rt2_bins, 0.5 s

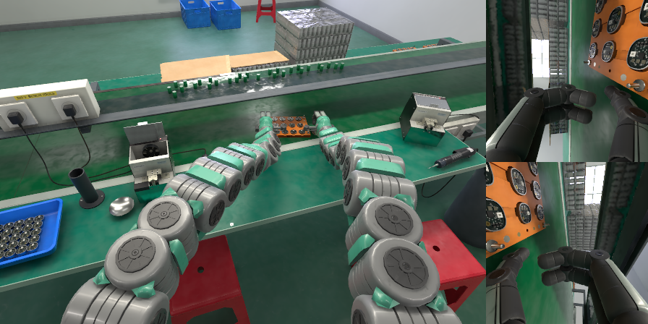R 1051 -267 77, 98 10 -14, 14 1 99, 28, tips 0 -66 146, 12 -21 106, -12 -21 106. L 1038 -42 76, 99 2 -15, -15 0 -99, 28, tips 0 66 146, 12 21 107, -12 21 107. Camera 32 4 749, 72 4 -69, 5 -100 0

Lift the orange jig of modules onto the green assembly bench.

0 147 149 126 128 127 127 197 128 128 128 128 128 128 128 128 128 150 111 127 127 127 127 197 128 128 128 128 128 128 128 128 128
